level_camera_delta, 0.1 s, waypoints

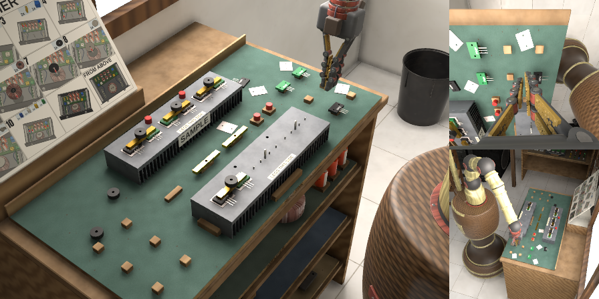R 230 808 1140, -10 98 -15, 82 -1 -58, 4. Base. Camera 890, -1 67 74, 100 2 0

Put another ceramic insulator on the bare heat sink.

R515523520500471501503
